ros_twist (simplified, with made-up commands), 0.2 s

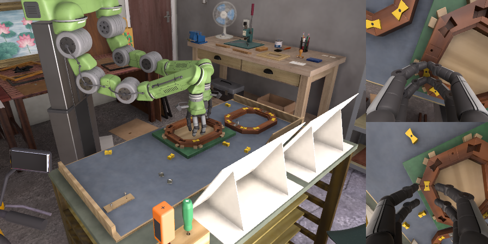R 595 -200 985, 0 0 -100, -48 88 0, 32, tips 19 -24 147, 18 24 146, -18 24 146, -18 -24 146. L 604 32 945, 1 -1 -100, -29 -96 1, 0, tips 18 5 147, 18 -6 146, -18 -5 146, -18 6 146. Base. Camera 758 -1353 1633, -17 87 -46, 98 18 -2

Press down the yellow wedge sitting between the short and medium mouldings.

right_twist: {linear: {x: 0.000, y: 0.000, z: 0.000}, angular: {x: 0.00, y: 0.00, z: 0.00}}
right_gripper: {position: 0.032}
right_thumb: {thumb_x: 0.000, thumb_y: 0.000, thumb_z: 0.000}
right_index: {index_x: 0.000, index_y: 0.000, index_z: 0.000}
right_middle: {middle_x: 0.000, middle_y: 0.000, middle_z: 0.000}
right_ring: {ring_x: 0.000, ring_y: 0.000, ring_z: 0.000}
left_twist: {linear: {x: -0.004, y: -0.001, z: -0.036}, angular: {x: 0.00, y: 0.00, z: 0.00}}
left_gripper: {position: 0.000}
left_thumb: {thumb_x: 0.000, thumb_y: 0.015, thumb_z: 0.011}
left_index: {index_x: 0.000, index_y: -0.018, index_z: 0.018}
left_middle: {middle_x: 0.000, middle_y: -0.017, middle_z: 0.015}
left_ring: {ring_x: 0.000, ring_y: 0.013, ring_z: 0.015}
cmd_vel: {linear: {x: 0.000, y: 0.000}, angular: {z: 0.00}}
